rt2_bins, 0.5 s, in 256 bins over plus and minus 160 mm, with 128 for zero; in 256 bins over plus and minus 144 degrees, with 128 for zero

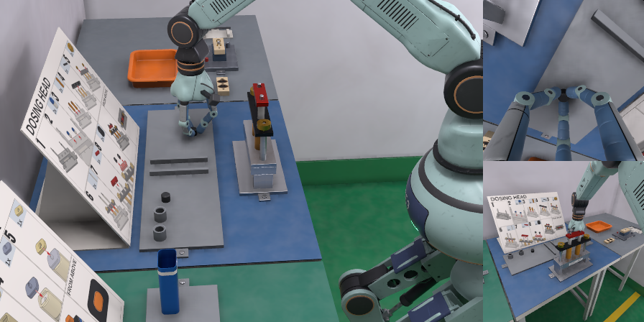R 517 -192 18, 0 0 -100, 100 8 0, 13, tips 0 -13 146, 12 7 146, -14 8 146. Camera 457 1102 811, -3 -82 -56, -100 3 1

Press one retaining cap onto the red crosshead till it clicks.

0 127 129 143 128 128 129 255 128 129 127 127 127 128 130 127 127
